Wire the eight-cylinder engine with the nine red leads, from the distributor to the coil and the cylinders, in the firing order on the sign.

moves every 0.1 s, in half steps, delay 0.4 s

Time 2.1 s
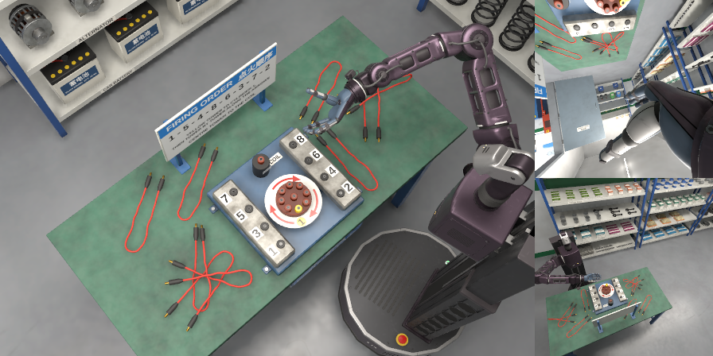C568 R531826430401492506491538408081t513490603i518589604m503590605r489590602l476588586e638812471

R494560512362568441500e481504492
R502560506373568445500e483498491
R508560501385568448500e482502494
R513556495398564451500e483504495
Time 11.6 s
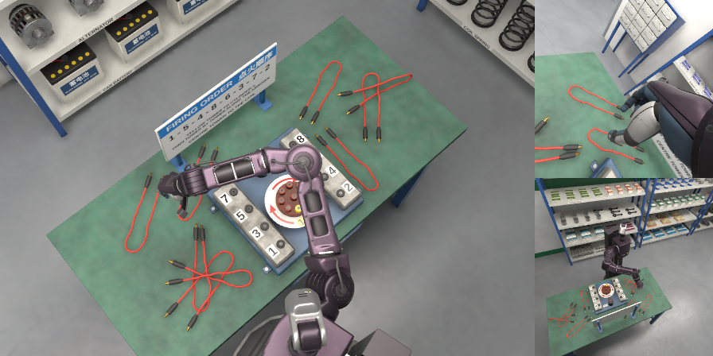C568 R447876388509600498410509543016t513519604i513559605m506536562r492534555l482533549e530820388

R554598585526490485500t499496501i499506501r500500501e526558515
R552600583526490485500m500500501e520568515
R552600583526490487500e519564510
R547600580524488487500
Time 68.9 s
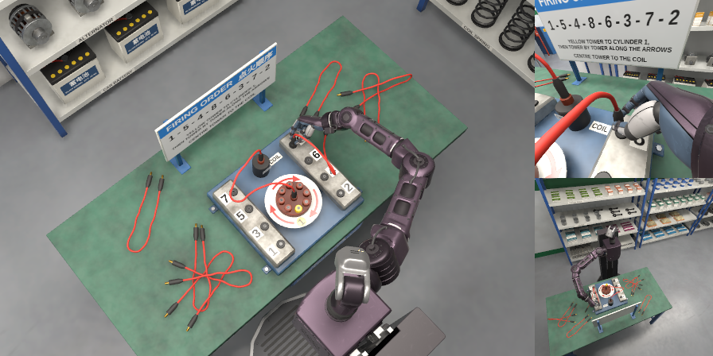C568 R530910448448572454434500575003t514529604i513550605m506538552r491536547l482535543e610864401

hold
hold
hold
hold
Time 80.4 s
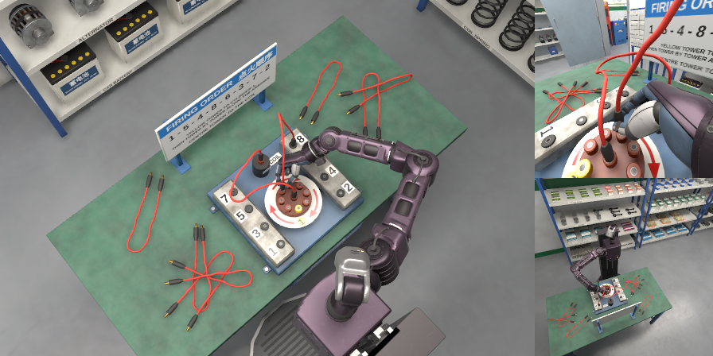C568 R520900405478572434405500532003t513528604i513550606m506538553r491535547l482535542e612859401

hold
hold
hold
hold
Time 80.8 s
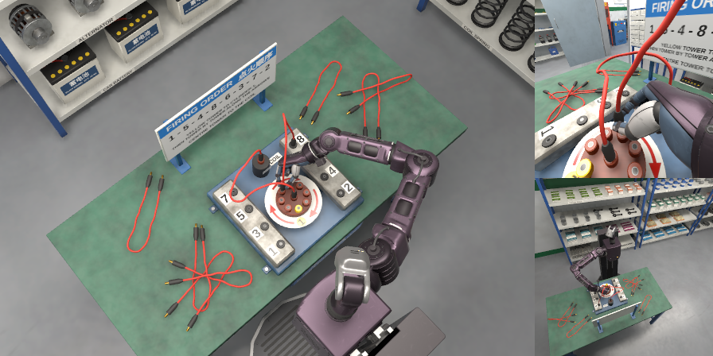C568 R520900405478572434405500532003t513528604i513550606m506538553r491535547l482535542e612859401

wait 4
R498504500
R498508502
R498508502
hold
hold
hold
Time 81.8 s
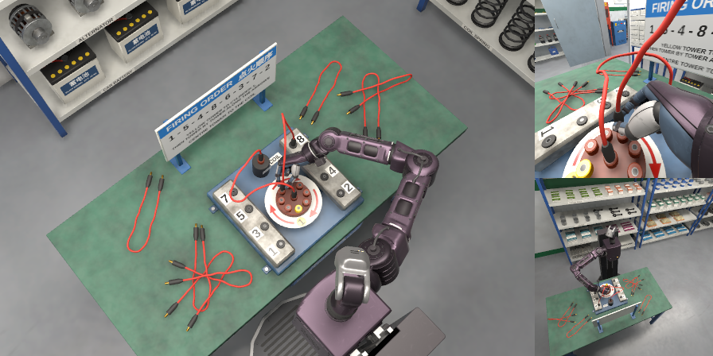C568 R520900406478572434405500531003t513528604i513550606m506538553r491535547l482535542e611860401

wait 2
R498506498
R498514498
R498518498
R498516498
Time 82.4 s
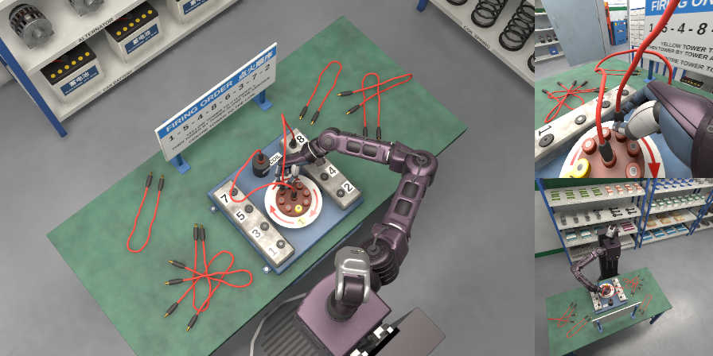C568 R520901406478572434405500531003t513528604i513550606m506538553r491535547l482535542e611860401

R500510498
hold
hold
R497504496
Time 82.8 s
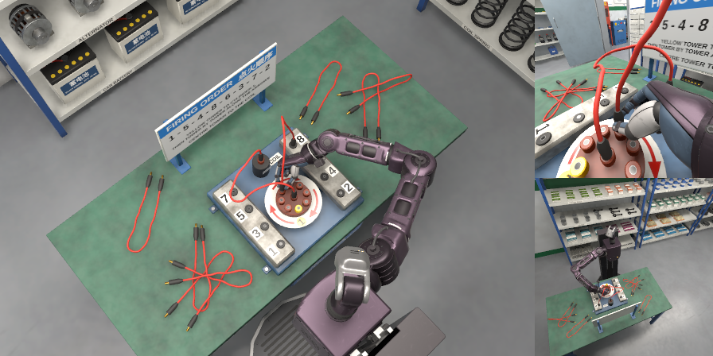C568 R520904406478572434405500532003t513528604i513550606m506538553r491535547l482535542e610861401

hold
hold
hold
hold
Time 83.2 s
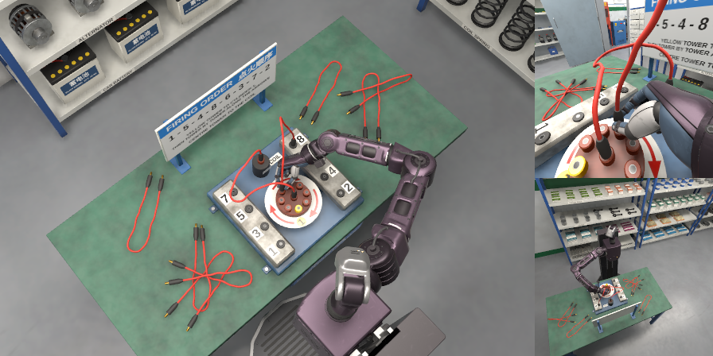C568 R520904406478572434405500532003t513528604i514550606m506538553r491535547l482535542e611861401

hold
R499512496
R501522496t503527487i505473486r500501500
R501528496
R503530494t503526488i505474487
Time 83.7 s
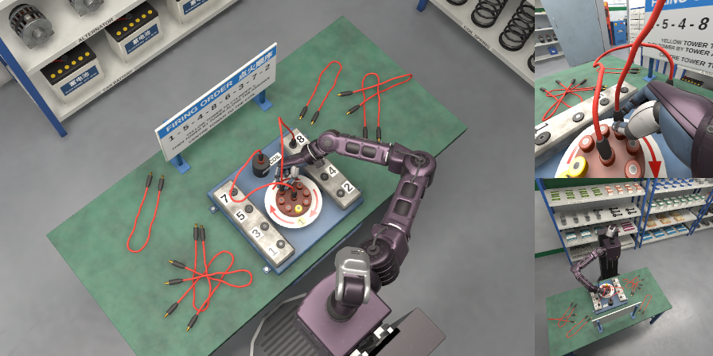C568 R520904406478572434405500532003t514528604i514550606m506538553r491535547l482535542e610861401

R503528494t501525489
Ri504475488
Rt500524490
hold
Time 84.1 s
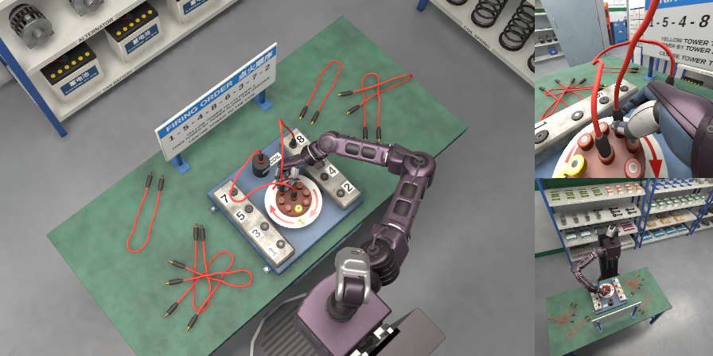C568 R520907406477572434405499532003t515529604i514550606m506538553r491536547l482535542e610862401

hold
R499502494
R497490496
R497490496
hold
R499494496
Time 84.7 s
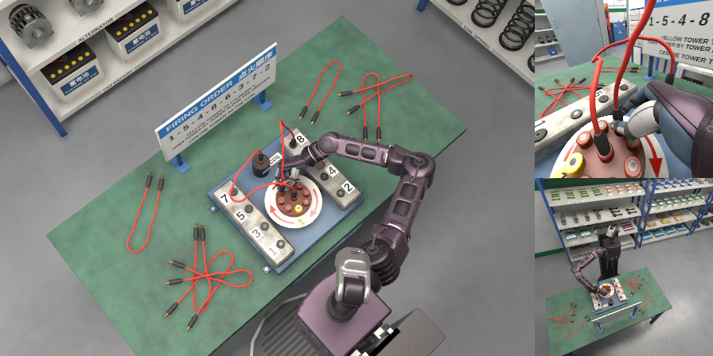C568 R520907406477572434405499532003t516529604i515550606m506538553r491536547l482535542e610863401

hold
Rt504525490i504476489
hold
hold
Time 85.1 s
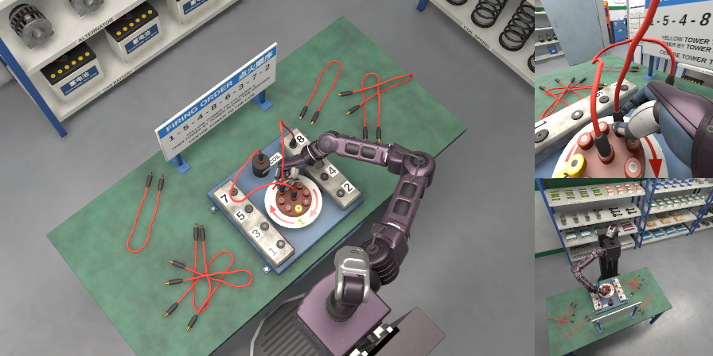C568 R520906406478572434405500532003t513528604i514550606m506538553r491536547l482535542e610862401

Rt503518493i503482493
Rt501505498i501495498
Rt500498500i500501500
Rt500497500i500503500
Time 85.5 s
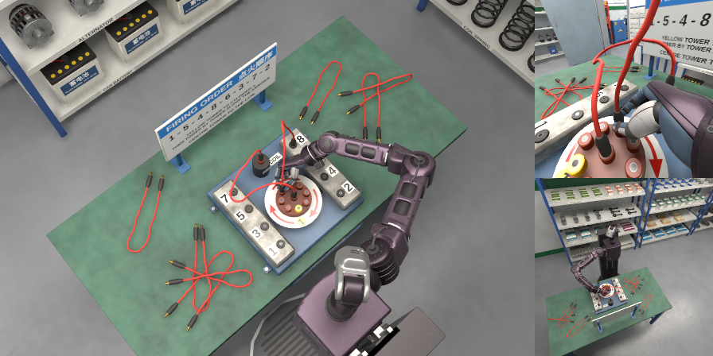C568 R520906406478572434405500532003t512528605i513550606m506538553r491536547l482535542e610862401

Rt501495500i500505500
Rm500501503r500500503l500499501
Rt501498500i500502500m500499506r500499503l500499503
Rm500497505r500498506l501498506
R500496502t500501500m500499505
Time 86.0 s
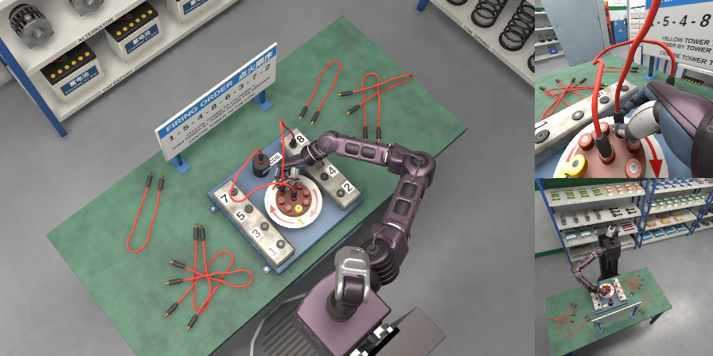C568 R520906406478572434405500532007t512525605i513553606m506538553r491536547l482535542e610862401

R504484514m500501503r500500503l500500502
R510466527m500501503r500500502l500500501
R515448540r500500502l500500501
R522434544t500497500i500503500
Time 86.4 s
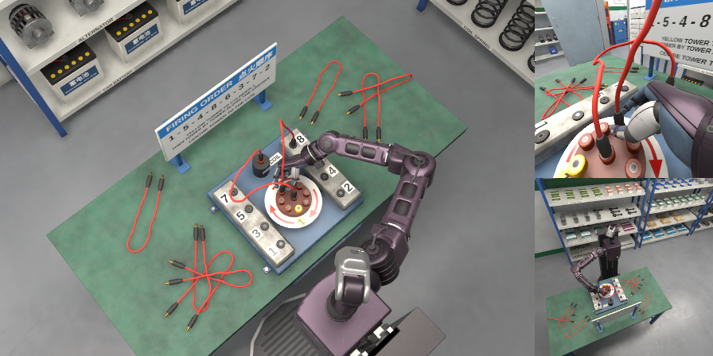C568 R520906406478572434405500531011t513523605i513556606m506536558r491534552l482534547e610862401

R528420531m500500501l500500501
R538408509l500500501
R546402480
R549402457
